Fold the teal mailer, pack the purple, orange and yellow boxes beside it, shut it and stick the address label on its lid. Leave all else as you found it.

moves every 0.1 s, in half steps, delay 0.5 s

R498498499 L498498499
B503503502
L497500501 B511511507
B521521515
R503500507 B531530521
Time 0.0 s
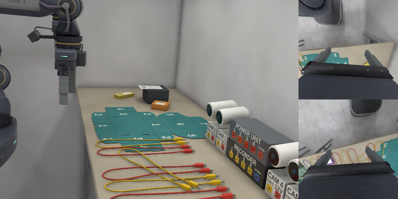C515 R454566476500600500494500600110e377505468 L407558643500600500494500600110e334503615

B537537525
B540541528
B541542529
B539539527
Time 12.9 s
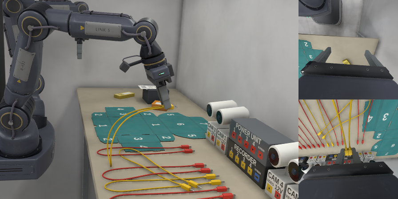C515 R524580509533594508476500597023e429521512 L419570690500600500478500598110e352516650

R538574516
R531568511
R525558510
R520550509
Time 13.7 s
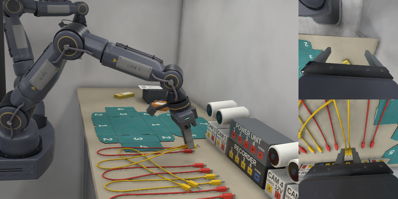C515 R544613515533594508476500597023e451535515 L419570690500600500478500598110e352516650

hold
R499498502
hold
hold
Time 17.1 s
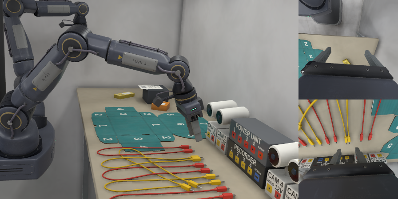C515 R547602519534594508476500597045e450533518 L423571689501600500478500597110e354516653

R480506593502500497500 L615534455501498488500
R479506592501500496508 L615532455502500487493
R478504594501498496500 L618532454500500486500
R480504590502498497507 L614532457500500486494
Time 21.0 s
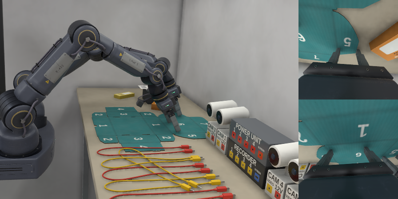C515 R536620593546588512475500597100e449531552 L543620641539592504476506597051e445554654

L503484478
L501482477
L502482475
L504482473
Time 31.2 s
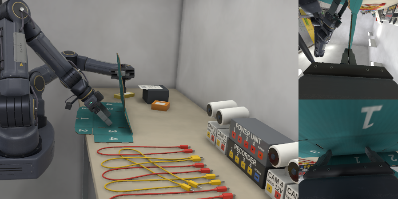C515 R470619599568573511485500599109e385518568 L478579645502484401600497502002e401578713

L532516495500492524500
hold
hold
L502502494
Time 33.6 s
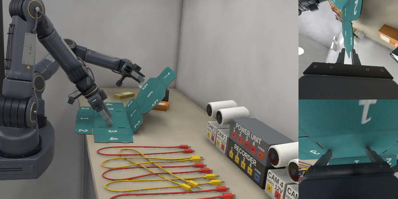C515 R470620599553585508485500599109e407513552 L498589661543517411568558544020e397557706

R501528498496500524500 L488558492537476549500
R499528497496500524500 L489558478533476547500
R500528500495500525500 L492544448525480534500
R498528499496500524500 L488524424516488518500
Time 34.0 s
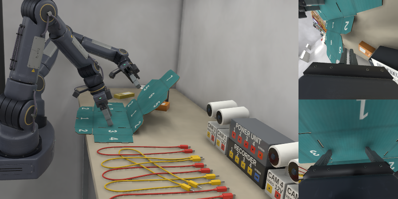C515 R470620599535593505485500599109e417514547 L495600665544557430534561571007e396540694

R498528499498500513500 L459508429508496510500
L425500437502502504500
L424492431502510497500
L441498409502518494500
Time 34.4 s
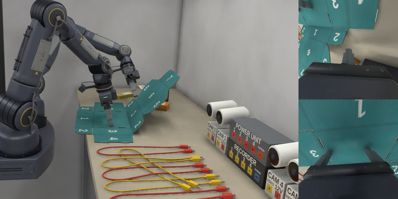C515 R471621599517598503485500599109e425517547 L493612662529585456500546589000e403533683

L478514405498524492500
L500522418496526488500
L518518427499526487500
L527510439503524488500
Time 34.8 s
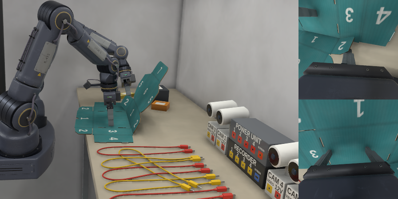C515 R471621599509600501485500599108e428517547 L482612649526589462495540591000e395525676

L526506462504520491500
L519506486506516492500
L511504498503510495500
L501500503
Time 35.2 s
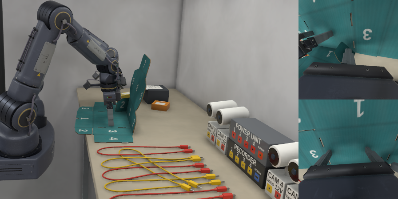C515 R471621599509600501485500599108e427518547 L477615630526587457515540590000e399526675

L480490525502506497500
L459482542506516492500
L442474526513532485500
L430474496522546481500
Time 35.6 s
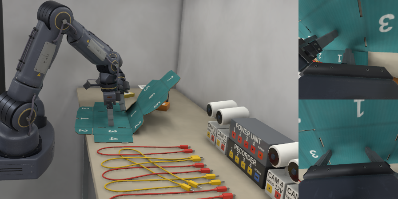C515 R471621599509600501485500599108e427517547 L482616623525587457530535589000e404528675

L412484476530554489500
L395498465531556497500
L384508460534556504500
L382512461534556506500
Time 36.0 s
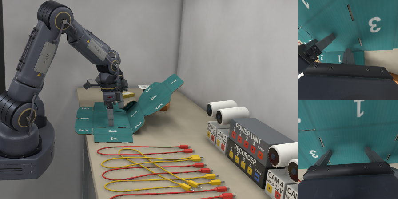C515 R471621599509600501485500599108e427517547 L477614629526587457540531586000e394525676

L389516464533556508500
L400520466533554508500
L423528467533552508500
L447534471530548506500e570512507
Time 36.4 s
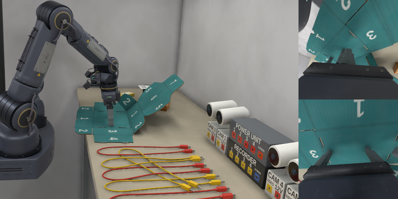C515 R471621599509600501485500599108e427517547 L456611624517593468573510567000e382519669

L472524484518530505500
L492508494506510502500
hold
hold
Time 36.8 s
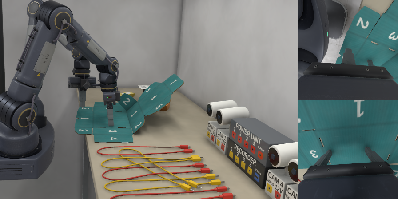C515 R471621599509600502485500599108e427518547 L433615616504599489594500533000e381517666

R500530500 L499524519496500488500
R501532498 L500546536492500476500
R501534498 L507538529495500482500
L520520513
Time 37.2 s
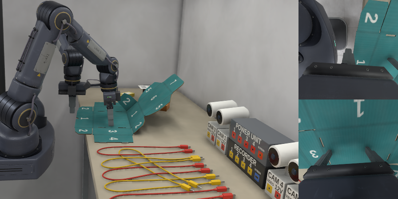C515 R471621599509600501485500599108e427518547 L428619613501600500599499515000e388519667

L522500503
L513484502
L512476501
L512472501
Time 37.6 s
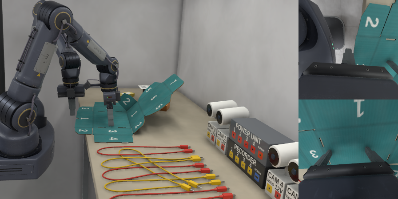C515 R471621599509600502485500599108e427518547 L427625618511599497598489515000e382518667

L513466502
L515464503
L518464502
L521464502499500497500
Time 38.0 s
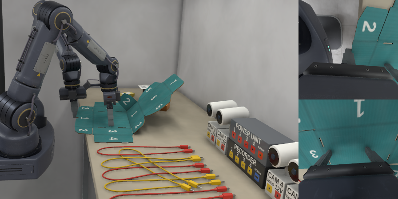C515 R471621599509600502485500599108e427518547 L430624619511599497598489515000e382518667

L531464504498500492500
L542464506497500486500
L550468508497500486500
L555476511497500483500
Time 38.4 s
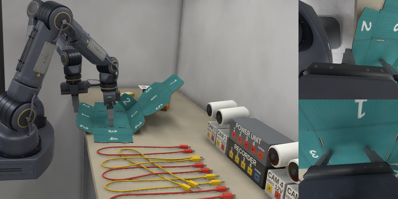C515 R471621599509600502485500599108e427518547 L432618619512599497598489515000e377517665

L554488510496502481500
L551498510496502478500
L551508510495502475500
L547516510495502475500
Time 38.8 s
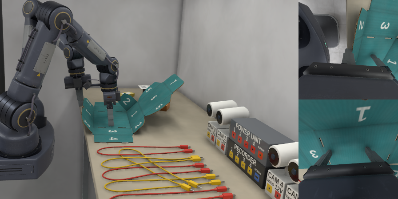C515 R471621599509600501485500599108e427518547 L438611620518598495597483515000e373517664

L536522508496502481500
L530522506499502487500
L519516504499500494500
L506506502499498502500
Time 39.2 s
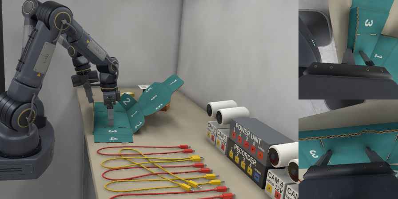C515 R471621599509600502485500599108e427518547 L449609622532594492594470515000e373517665

L475486498505496518500
L443472495505494535500
L430484503491490535500
L434504515477484530500
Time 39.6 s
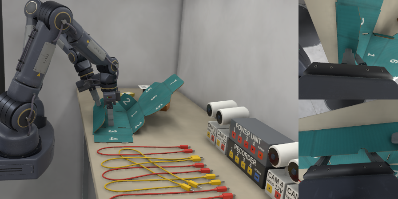C515 R471621599509600501485500599108e427518547 L456613623543589489590458514000e377517666

L437516525470480526500
L447514522471480521500
L468508512481488514500
L491502503
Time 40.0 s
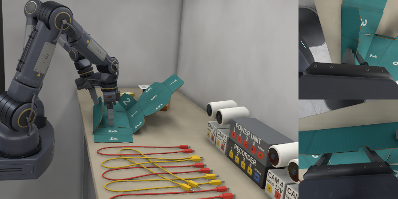C515 R471621599509600501485500599108e427518547 L449609622529595491595472517000e372517664

hold
hold
hold
hold
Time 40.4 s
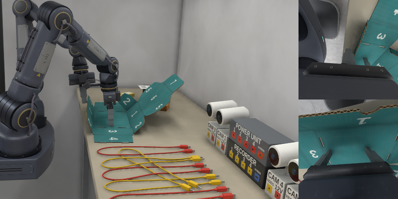C515 R471621599509600501485500599108e427518547 L436612627515596475594494534000e362516659

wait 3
L501506537489492509500
L505512571476482518500
L517512574473476518500
L532508563478472519500
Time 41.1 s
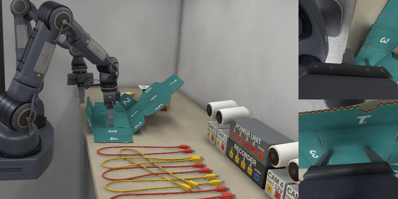C515 R471621599509600501485500599108e427518547 L435612627514596474594495534000e362516659

R499534497 L556504535488468518500
L573498499493466517500
L574494466498466518500
L568494442499466516500
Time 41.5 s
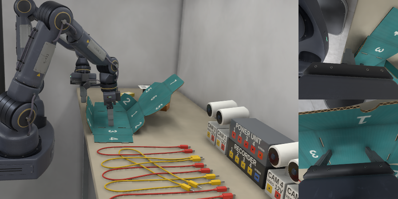C515 R471621599509600502485500599108e427518547 L437613638508592462590510543000e367516662

L552500424492472512500
L536506415488478507500
L510516429490480508500
L487520452494482508500
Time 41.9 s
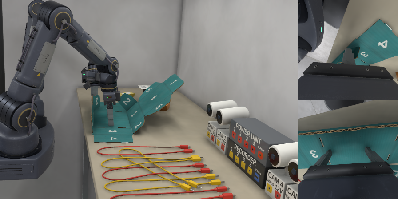C515 R471621599509600501485500599108e427518547 L450613640506590457574525563000e380519670

L480516472497484508500
L485510487498488506500
L491506496
L501500503500498500500
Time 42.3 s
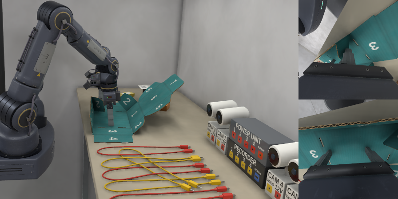C515 R471621599509600501485500599108e427518547 L457614624507588454558534574000e390521672

L522486517501494503500
L542472531500490507500
L556470531503486509500
R501526496500498500464 L558474525508482510500
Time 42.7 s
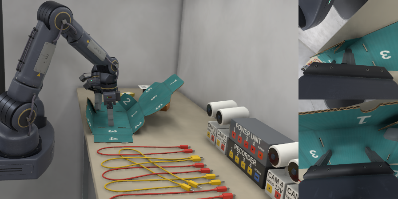C515 R471621599509600501485500599108e427518547 L454617621507588453550538578000e389521671

R501494488504498501500 L539486514508488506500
R506458473511498498460 L514496505504500501519
R513446439527496496460 L500500493509526494500e513506506
R518462406539494495460 L496502488516550487538
